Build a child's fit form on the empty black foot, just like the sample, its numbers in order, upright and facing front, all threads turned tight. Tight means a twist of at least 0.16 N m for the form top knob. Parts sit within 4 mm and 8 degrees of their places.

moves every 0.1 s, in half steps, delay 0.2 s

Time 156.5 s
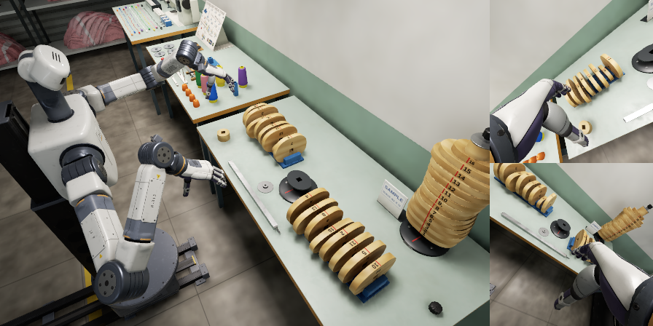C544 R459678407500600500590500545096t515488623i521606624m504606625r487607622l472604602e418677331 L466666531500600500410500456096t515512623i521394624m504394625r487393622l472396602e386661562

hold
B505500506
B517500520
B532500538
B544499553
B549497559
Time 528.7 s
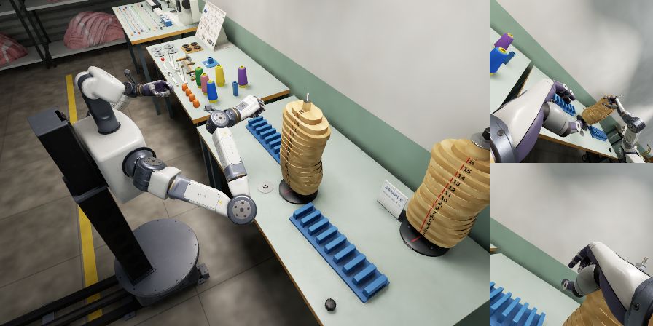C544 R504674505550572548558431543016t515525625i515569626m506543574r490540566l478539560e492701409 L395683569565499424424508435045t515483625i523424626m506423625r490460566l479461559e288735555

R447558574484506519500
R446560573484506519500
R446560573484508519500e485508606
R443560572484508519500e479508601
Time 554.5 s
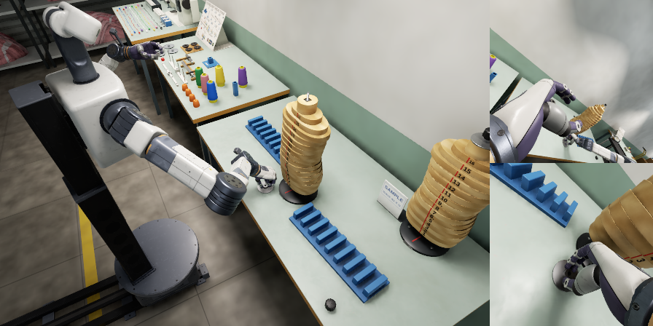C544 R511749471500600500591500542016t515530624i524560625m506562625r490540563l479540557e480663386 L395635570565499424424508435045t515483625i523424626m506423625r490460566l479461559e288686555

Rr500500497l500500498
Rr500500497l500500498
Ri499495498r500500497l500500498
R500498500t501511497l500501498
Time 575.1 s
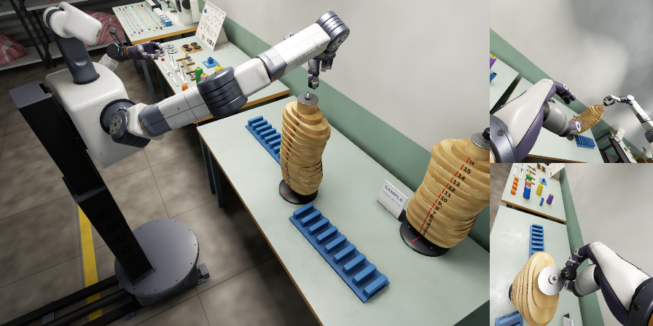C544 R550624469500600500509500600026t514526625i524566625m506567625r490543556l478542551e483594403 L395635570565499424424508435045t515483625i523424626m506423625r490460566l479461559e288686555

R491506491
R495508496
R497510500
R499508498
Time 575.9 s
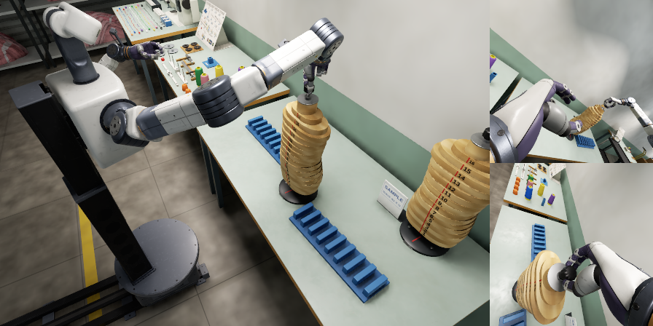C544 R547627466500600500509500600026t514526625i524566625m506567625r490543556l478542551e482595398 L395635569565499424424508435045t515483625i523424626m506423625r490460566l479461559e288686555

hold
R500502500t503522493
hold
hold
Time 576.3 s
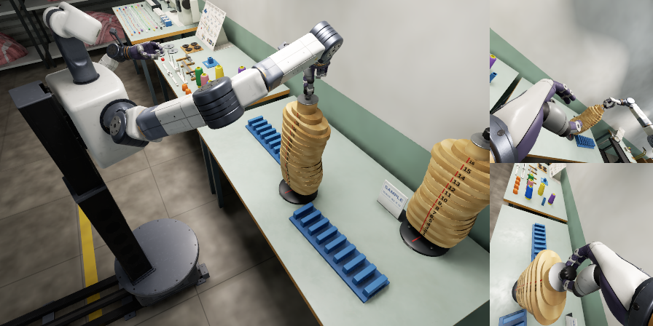C544 R547628466500600500509500600026t514526625i524566625m506567625r490543556l478542551e482596397 L395635570565499424424508435045t515483625i523424626m506423625r490460566l479461559e288686555

hold
R500502500
R500504500
R500506500
R500506500500504500500
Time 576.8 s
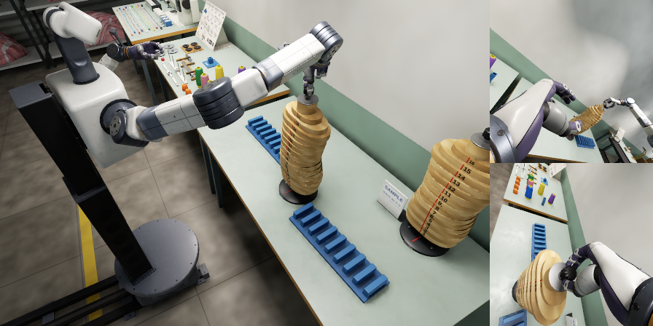C544 R547629466500600500509500600026t514526624i524566625m506567625r490543556l478542551e482596397 L395635570565499424424508435045t515483625i523424626m506423625r490460566l479461559e288686555

R500506500500532500500
R502506499500562500500
R499506498500584500500
R500506500500596500500t505522494
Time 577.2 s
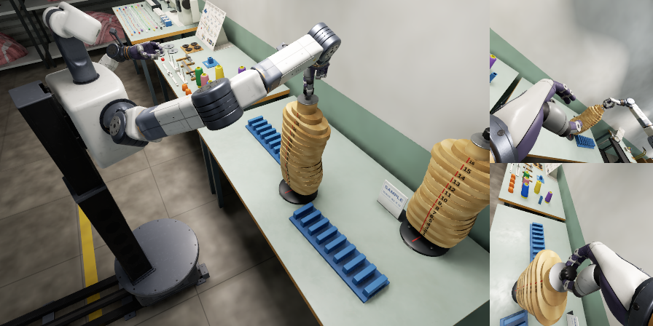C544 R547629466501600500525500597026t513526624i524566625m506567625r490543556l478542551e479594392 L395635570565499424424508435045t515483625i523424626m506423625r490460566l479461559e288686555

R501506502500600500500
R501506502498600501500e450408540
R500506500498602501500
R502506499500604500500e469430581
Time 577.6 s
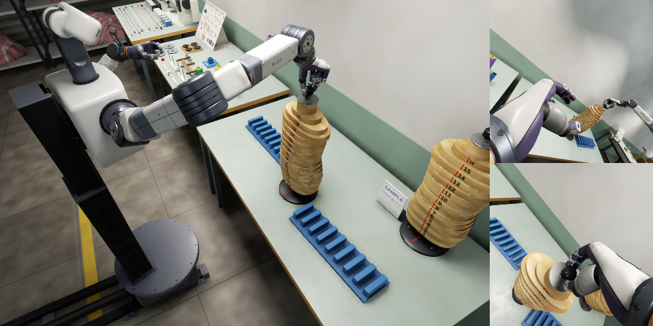C544 R547629466500600500581500558026t514526624i524566625m506567625r490543556l478542551e470580393 L395635569565499424424508435045t515483625i523424626m506423625r490460566l479461559e288686555

R502506499500606500500e499470574
R502506499498606501500e526502567
R502506499497608500500e543522570
R502506499497606500500e551538572
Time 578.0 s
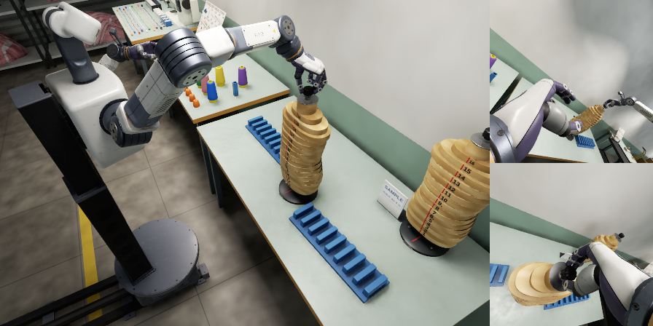C544 R547629466500600501599500487026t515526624i524566625m506567625r490543556l478542551e468572409 L395635570565499424424508435045t515483625i523424626m506423625r490460566l479461559e288686555

R500506500498600501500e553548570
R502506499498590501500e541544571
R500506497498560501500
hold
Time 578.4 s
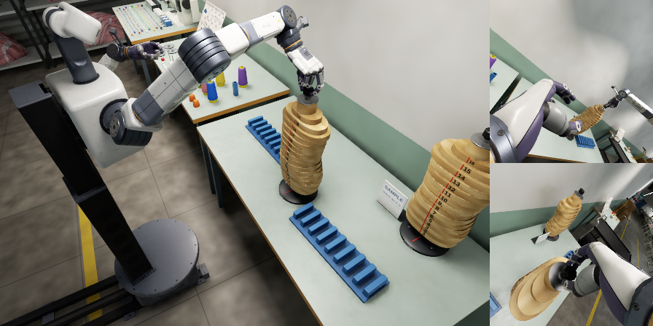C544 R547629466500600500564500423026t515526625i524566625m506566625r490543556l478542551e478580423 L395635570565499424424508435045t515483625i523424626m506423625r490460566l479461559e288686555

R499506498500506500500
hold
hold
Rt502519494i498490497m500492497
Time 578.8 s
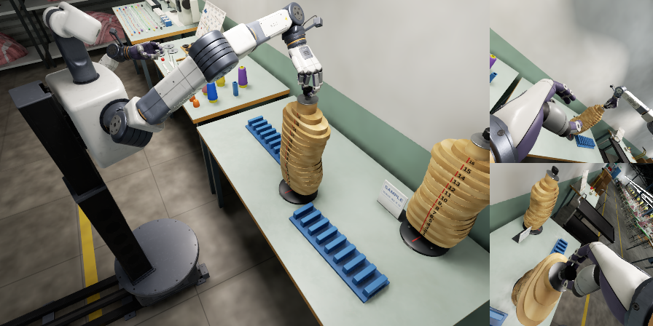C544 R547629466500600500548500412026t515526625i524566625m506566625r490543556l478542551e479581426 L395635570565499424424508435045t515483625i523424626m506423625r490460566l479461559e288686555

Rt501508498i499496499m500496499
Rt500499500i500501500m500501500
Rt500497500i500503500m500503500
Rt500496500i500505500m500505500
hold
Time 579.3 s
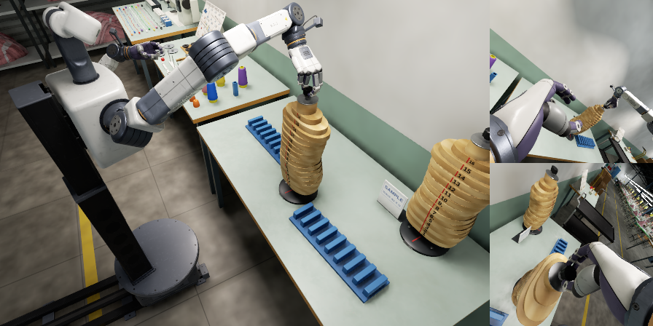C544 R547630466500600500548500412030t515523625i524568625m506568625r490543556l478542551e479581426 L395635570565499424424508435045t515483625i523424626m506423625r490460566l479461559e288686555

Rt500498500r500499502l500499501
Rr500498504l501498503
R500498500500498500500t500501500r500497505l501497504
R501500502500474500500t500501500r500499506l501499505
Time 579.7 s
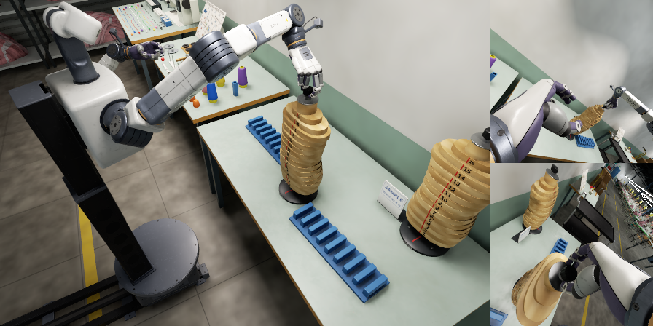C544 R547630466500600500548500412037t515520624i524572625m506572625r490542558l478541553e479581426 L395635570565499424424508435045t515483625i523424626m506423625r490460566l479461559e288686555

R503500500500442500500e503510432
R500498497500418500500r500500504l500500503
R499498496502404499500
R497498500500398500500l500500502
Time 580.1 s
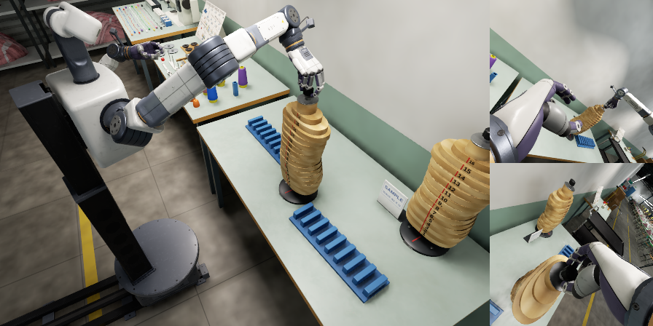C544 R548630466500600499577500437036t515521624i524572625m506572625r490541564l479539558e479583414 L395635570565499424424508435045t515483625i523424626m506423625r490460566l479461559e288686555

R498498501500394500500r500500501
R500500503501394502500
R501500502501396502500
R502500499502398499500
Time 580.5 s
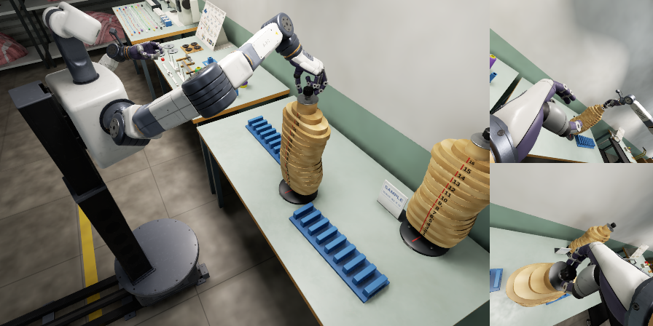C544 R547629466500600499600500509036t515521624i524572625m506572625r490540566l479539560e478591394 L395635570565499424424508435045t515483625i523424626m506423625r490460566l479461559e288686555

R500500497503400500500
R500500500501400502500
R500498500500400500500
R500500500502400499500
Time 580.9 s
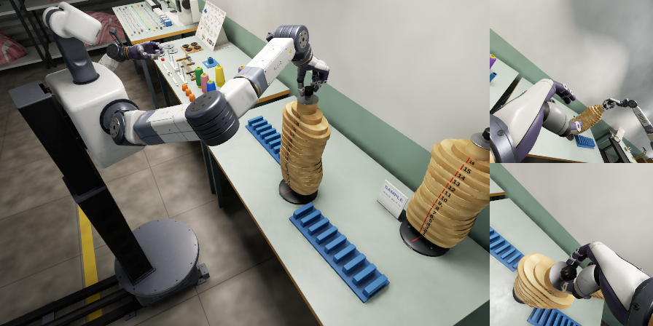C544 R547629466500600500566500575036t515521624i524572625m506572625r490540566l479539560e480601387 L395635569565499424424508435045t515483625i523424626m506423625r490460566l479461559e288686555

R500500500502394499500
R500500500500398500500
R501498502500406500500
R500500503500434500500
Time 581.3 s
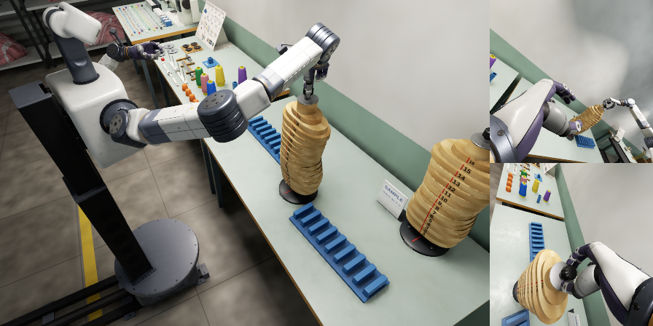C544 R547629466500600500497500600036t515521624i524572625m506572625r490540566l479539560e486602399 L395635569565499424424508435045t515483625i523424626m506423625r490460566l479461559e288686555

R498500501500470500500
hold
hold
hold
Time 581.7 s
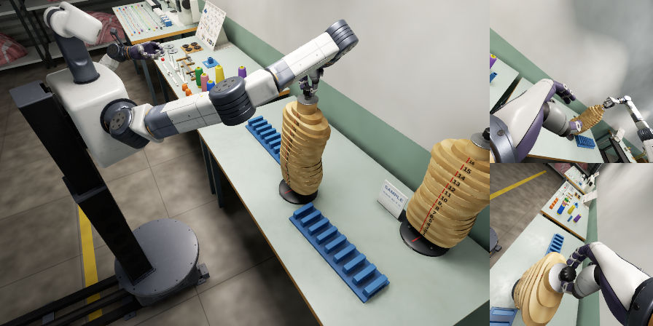C544 R547629466500600501468499595036t515521624i524572625m506572625r490540566l479539560e489603410 L395635570565499424424508435045t515483625i523424626m506423625r490460566l479461559e288686555

hold
hold
R500502503
hold
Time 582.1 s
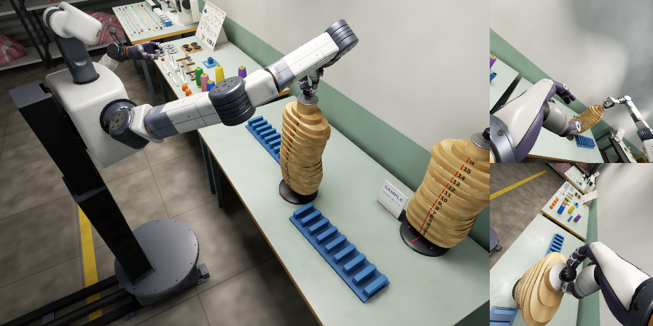C544 R547629466500600500468500595036t515521624i524572625m506572625r490540566l479539560e489603410 L395635570565499424424508435045t515483625i523424626m506423625r490460566l479461559e288686555

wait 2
Rt500505500i500495500m500495500
hold
Rt500502500i500495500m501495500
Rt500499500i500495500m501500500
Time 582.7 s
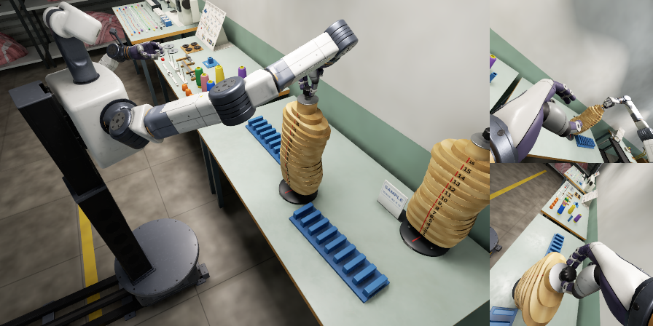C544 R547629466500600500468500595031t515523625i524569625m506569625r490540566l479539560e489603410 L395635570565499424424508435045t515483625i523424626m506423625r490460566l479461559e288686555

Rt500507498i500498499m500498499l500500499
Rt501517496i499495498m499494498r500500497l500500497
Rt502521495i499493498m499492497l501500497
Ri499492498m500491497r500500497
Ri499491498r500500497l501501498
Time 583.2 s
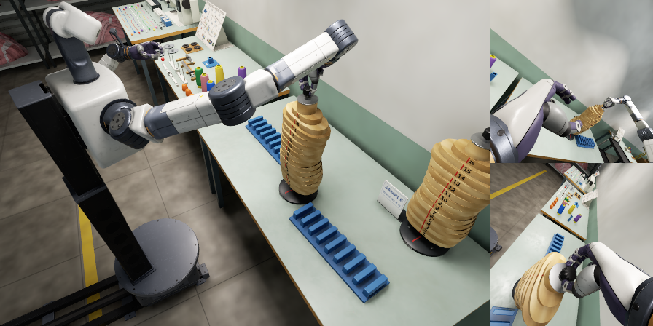C544 R547629466500600500468500595027t515525624i524567625m506567625r490540564l478539558e489603410 L395635570565499424424508435045t515483625i523424626m506423625r490460566l479461559e288686555

Rm500490497l501500498
R501498502500506500500t502519495r500500497l500500498
R501500502500534500500t502520494r500500497l500500498
R500500500500566500500i498491497m500490496l500500498
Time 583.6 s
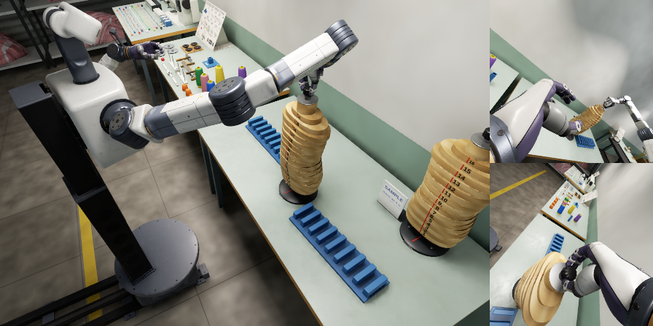C544 R547629466500600500468500595026t515526624i524566625m506567625r490540561l479540555e489603409 L395635570565499424424508435045t515483625i523424626m506423625r490460566l479461559e288686555

R499500498500588500500t502521494r500501497l500501498
R499500498500600500500l500501498e468502417
R500500500500604500500
R501500502502600499500r499501499l500501499
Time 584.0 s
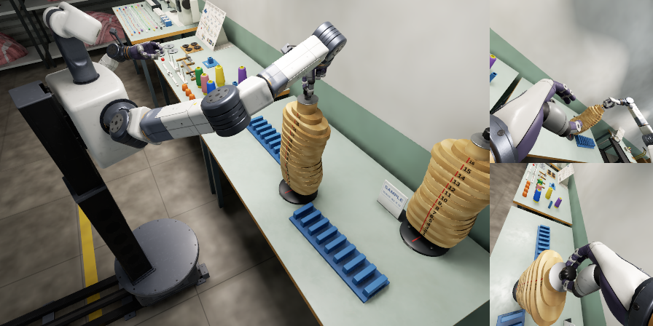C544 R547629466500600500519500598026t515526624i524567625m506567625r491541557l479540552e483602392 L395635569565499424424508435045t515483625i523424626m506423625r490460566l479461559e288686555

R501500502499600498500
R501500502500602500500
R501500502500602500500m499490496r500502499
R502500499500604500500
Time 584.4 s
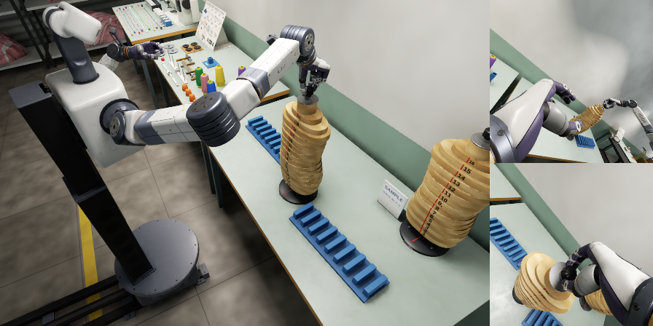C544 R547629466500600499581500558026t515526624i524567625m506567625r490542556l478541551e478596388 L395635569565499424424508435045t515483625i523424626m506423625r490460566l479461559e288686555

R502500499500606500500
R502500499500606500500
R502500499500608500500e509468599
R500500500500606500500e520494601
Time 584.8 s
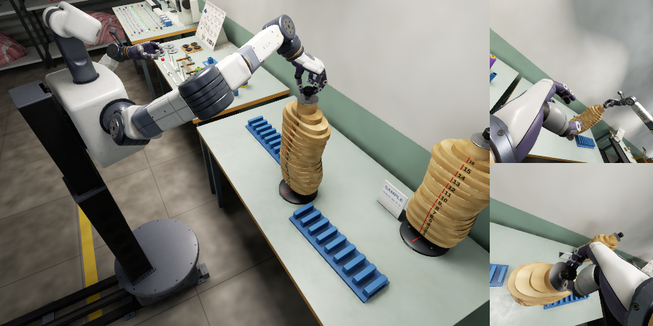C544 R547629466500600500599500485026t515526624i524567625m506567625r490543556l478542551e476583402 L395635570565499424424508435045t515483625i523424626m506423625r490460566l479461559e288686555

R502502499500598500500
R500502500498586501500
R500500500498554501500
R500500500500520500500
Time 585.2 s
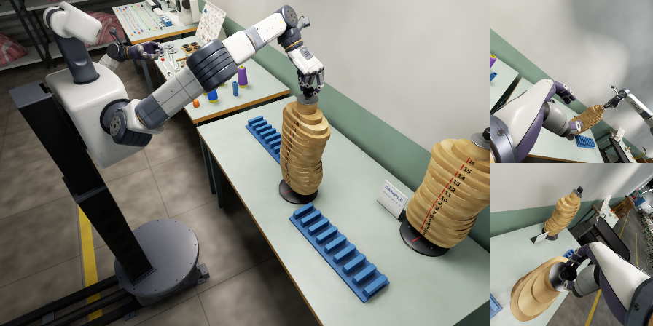C544 R548629466500600500562500421026t515526624i524566625m506567625r490543556l478542551e480582423 L395635570565499424424508435045t515483625i523424626m506423625r490460566l479461559e288686555

hold
hold
hold
hold
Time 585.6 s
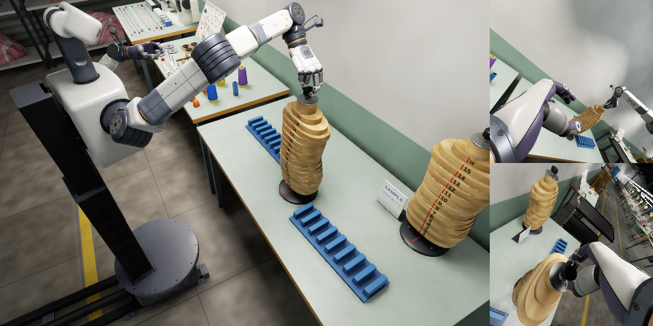C544 R547629466500600500548500412026t515526624i524566625m506567625r490543556l478542551e480582426 L395635569565499424424508435045t515483625i523424626m506423625r490460566l479461559e288686555

R499500498
R499500496
hold
hold
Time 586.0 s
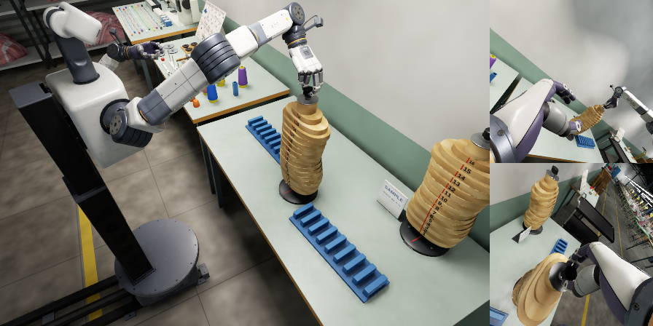C544 R547629466500600500548500413026t515526624i524567625m506567625r490543556l478541551e480582426 L395635570565499424424508435045t515483625i523424626m506423625r490460566l479461559e288686555

Rt502517495i499492498m500492497
Rt501507498i500497499m500497499
Rt500499500i500501500m500501500
Rt500497500i500503500m500503500
Rt500497500i500504500m500504500
hold
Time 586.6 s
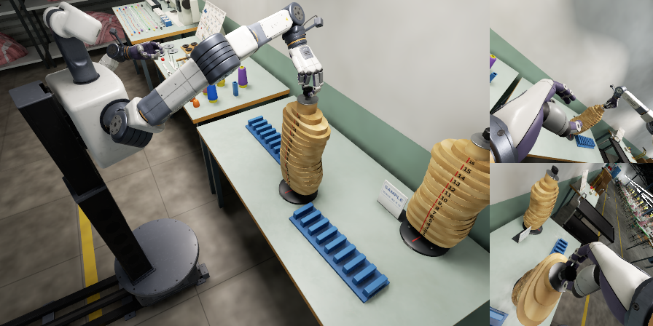C544 R547629466500600500549500413029t516523624i524568625m506568625r490543556l478541551e480582425 L395635570565499424424508435045t515483625i523424626m506423625r490460566l479461559e288686555

R500500500500496500500i500501500
R500500500500472500500
R500500500500440500500r500499502l500499502
R500498500500414500500i500501500m500501500r500498506l500498505
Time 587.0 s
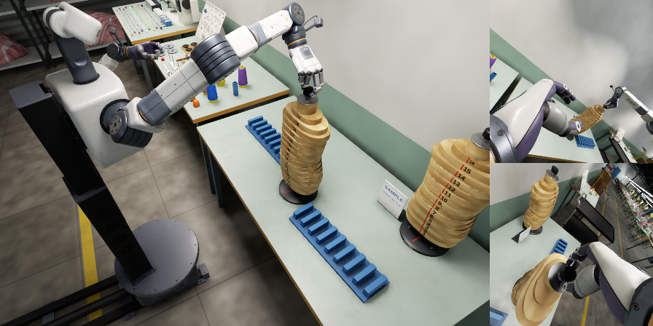C544 R547629466500600500552500414035t515521624i524571625m506571625r490543556l478541551e480582423 L395635570565499424424508435045t515483625i523424626m506423625r490460566l479461559e288686555

R499498498500402500500r500499504l500499504
R497500500502398499500
R498500501503396500500r500498504l500500502e500552400
R501500502501394502500m501500500
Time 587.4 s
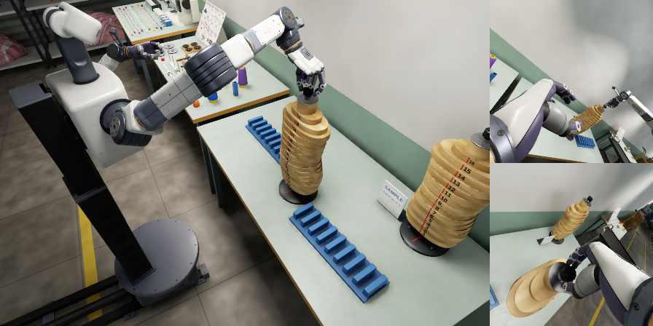C544 R547629466500600499593500462036t516521624i524571625m506572625r490542560l478540555e478585403 L395635569565499424424508435045t515483625i523424626m506423625r490460566l479461559e288686555

R503500500500396500500
R500500500502396499500i500501500r500500502l501500502
R499500498502400499500
R500502500501400502500
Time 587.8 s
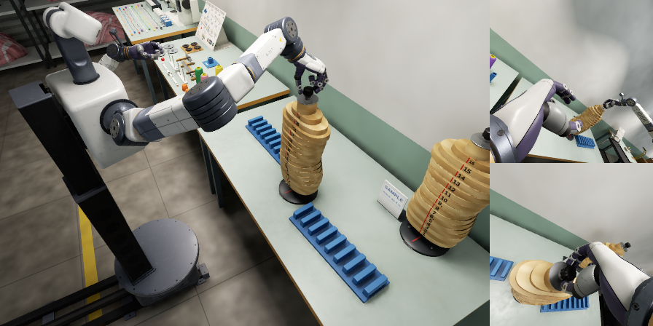C544 R547629466500600499592500539036t516521624i524572625m507572625r490540564l478540557e479597388 L395635569565499424424508435045t515483625i523424626m506423625r490460566l479461559e288686555

R500500500501400502500r500500501l500500501
R502500499502398499500l500499501
R502500499502396499500
R500500500500400500500
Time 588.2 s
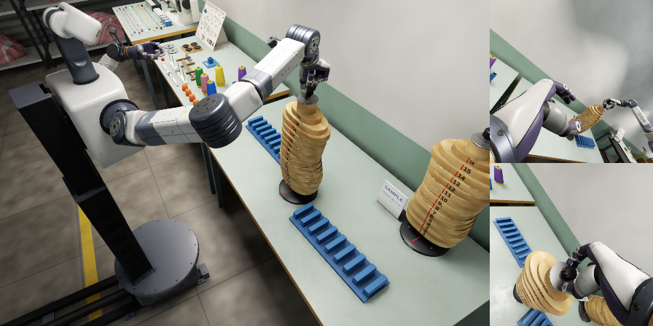C544 R547629466500600500541500591036t516521624i524572625m507572625r490540566l479540559e483603391 L395635569565499424424508435045t515483625i523424626m506423625r490460566l479461559e288686555

R500500503500408500500
R498500504500436500500
R498502501500474500500
hold
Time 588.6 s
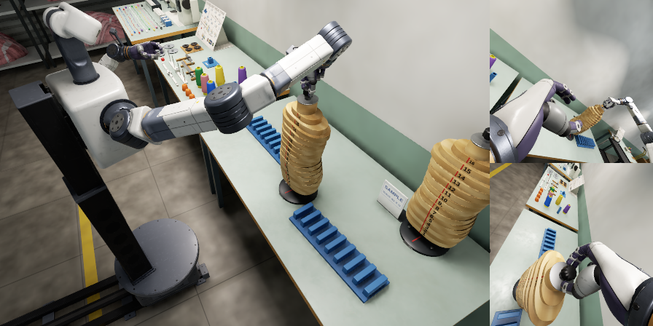C544 R547629466500600501473499596036t516521624i524572625m507572625r490540566l478539559e489603409 L395635570565499424424508435045t515483625i523424626m506423625r490460566l479461559e288686555

R499498496500500500500
hold
Rt499502500i500499500m500498500
Rt499505500i500490500m500496500
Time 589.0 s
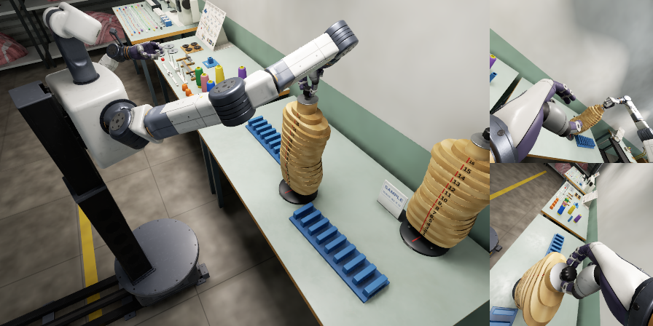C544 R547629465500600501468499595036t516521624i524572625m507572625r490540566l478539559e489603410 L395635569565499424424508435045t515483625i523424626m506423625r490460566l479461559e288686555

Rm500496500
Rt500499500i500496500m500496500
Rt500499500i499502500m500495500
Rt501507498i499496499m500498499
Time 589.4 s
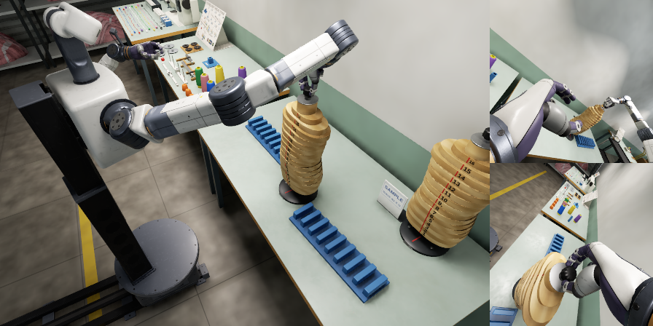C544 R547629466500600501468499595029t515523625i525566626m507569625r490540566l478539559e489603410 L395635570565499424424508435045t515483625i523424626m506423625r490460566l479461559e288686555

Rt501515497i499492498m499495498r500500497l501501498
hold
Rt501515497i499492498m500494498r500500497l501500497
Rm500493498r500500497l500500498
Rr500500497l500500498
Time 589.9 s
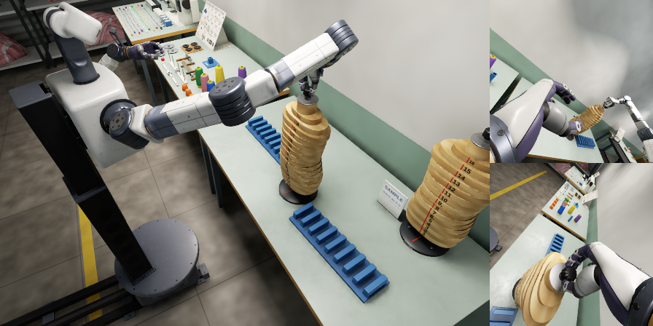C544 R547629466500600501468499595027t515525624i524566625m506567625r490540564l479540558e489603410 L395635570565499424424508435045t515483625i523424626m506423625r490460566l479461559e288686555

R500500500500524500500r500500497l500500498
R502502499500556500500r500500497l501501498
R500502497500580500500t502516496m500493497l500501498e472504409
R500502497499596498500t503517496i498491498m500492497r500501498l500501498
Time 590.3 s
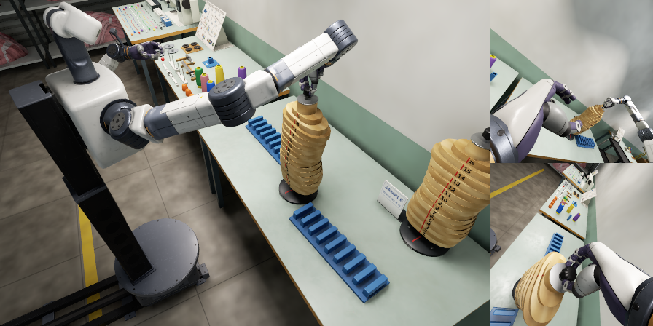C544 R547629466500600500480500598027t514525624i524565625m506567625r490540560l479540555e487603402 L395635570565499424424508435045t515483625i523424626m506423625r490460566l479461559e288686555

R502502499500602500500t503519495i498490497m499491496l500500498
R501502502500602500500t503520494i498489497m499490496r500501498l500501498
R502502499500602500500r499501499
R502502499500602500500r499501499
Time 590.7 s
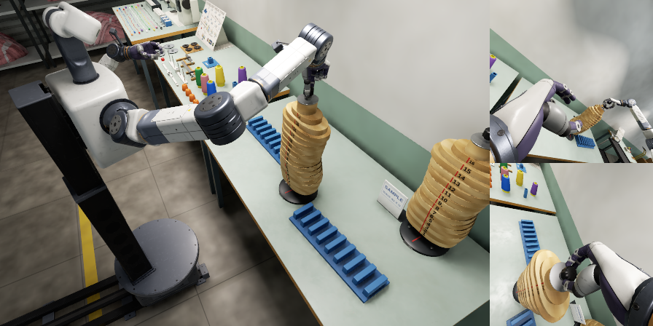C544 R547629466500600500547500588026t514526624i524566625m506568625r491540558l479541552e481601388 L395635570565499424424508435045t515483625i523424626m506423625r490460566l479461559e288686555

R502502499500602500500r499502499
R502502499499604498500t503516496i498490497m500492497e491444543
R502502499500606500500t502513497i499492498m500493498
R502502499500608500500
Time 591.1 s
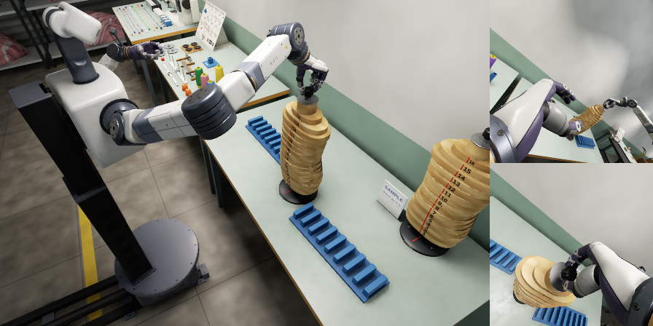C544 R547629466500600500595500532026t514526624i524566625m506568625r490542556l478542551e477591391 L395635570565499424424508435045t515483625i523424626m506423625r490460566l479461559e288686555

R502502499498608501500t502516496i499491497m500492497
R502502499498606501500t502514497i498492498m500493498e510474603
R499502498500602500500i498491498
R499502498500592500500i498492498
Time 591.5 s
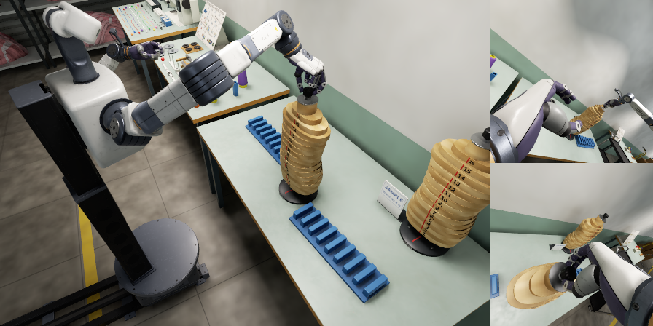C544 R547629466500600500589500455027t515525624i524566625m507568625r490543556l478542551e478581411 L395635570565499424424508435045t515483625i523424626m506423625r490460566l479461559e288686555

R499502498500568500500t502516496i499491498
R499502498500532500500t502519495i499490497m499492497
R499502498t502521494i498489497m499491497
hold
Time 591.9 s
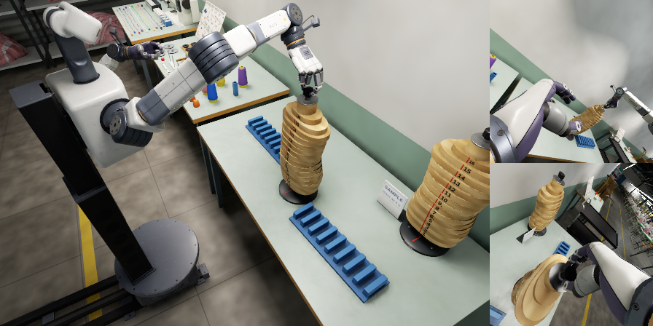C544 R547629466501600499549499413027t515525624i524565625m507567625r490543556l478542551e479581426 L395635570565499424424508435045t515483625i523424626m506423625r490460566l479461559e288686555

hold
Rt502519495i499490497
Rt501508498i500495499m500496499
Rt500499500i500501500m500501500
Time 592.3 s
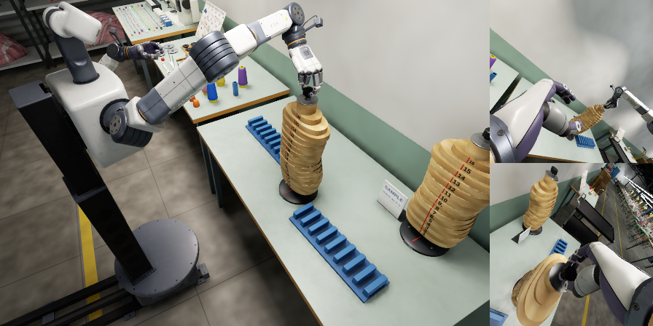C544 R547629466500600499548499412026t514525624i524565625m506567625r490543556l478542551e479581426 L395635570565499424424508435045t515483625i523424626m506423625r490460566l479461559e288686555

Rt500497500i499503500m500503500
Rt500496500i499504500m500504500
R500502500500500500500i500503500
R500500500t500499500i500504500r500500501l500500501
Rm500501500r500500503l501498503
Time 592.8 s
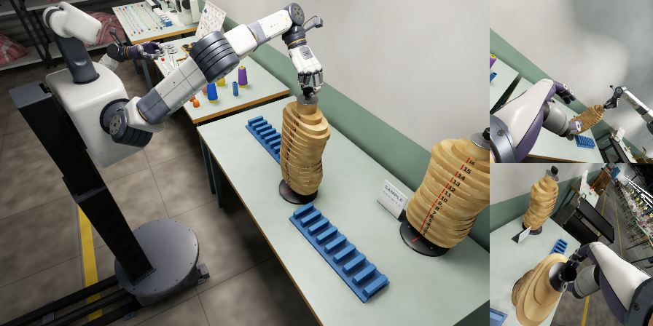C544 R547630466500600500549500413034t515521624i523569626m506571625r490543556l478542551e479581426 L395635570565499424424508435045t515483625i523424626m506423625r490460566l479461559e288686555

Rr500499503l501498505
R500500500500478500500r500498506l500499503
R500500500500446500500
R502498499501418502500r500500504l500500502
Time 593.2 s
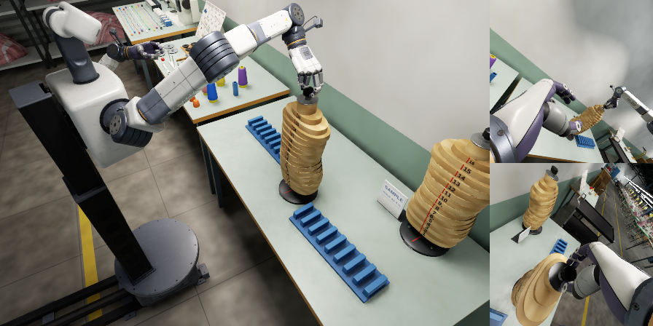C544 R547630466500600499550499413037t514521624i523572626m507572625r490542559l479540555e479581424 L395635570565499424424508435045t515483625i523424626m506423625r490460566l479461559e288686555

R499498498501404502500r500500502
R499500498502398499500r500500502
R500500500502396499500r500500502l500500502
R501500502500394500500
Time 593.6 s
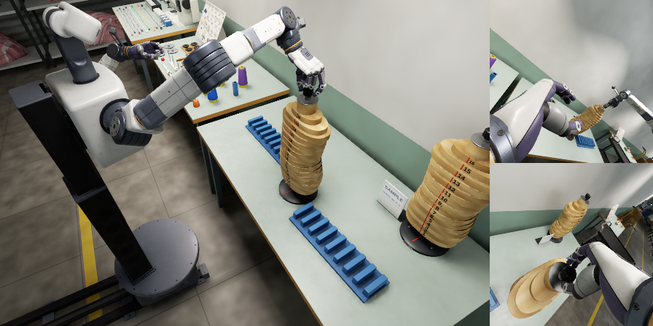C544 R547629466500600499591500459037t514521624i523572626m507572625r490541564l478540557e477583404 L395635569565499424424508435045t515483625i523424626m506423625r490460566l479461559e288686555

R501500502500396500500r500500501l501500501
R500502500503398500500l501500501
R500500500503400500500
R500500497500400500500l500499501
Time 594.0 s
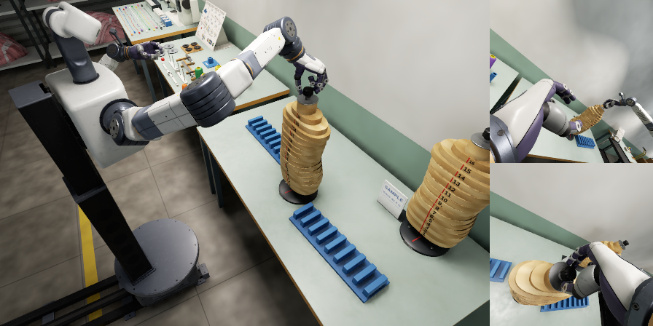C544 R547629466500600499594500535037t514521624i523572626m507572625r490541566l478540559e478595389 L395635570565499424424508435045t515483625i523424626m506423625r490460566l479461559e288686555

R502500499500400500500e524536513
R500502500500398500500
R500502500500396500500
R500500500502398499500
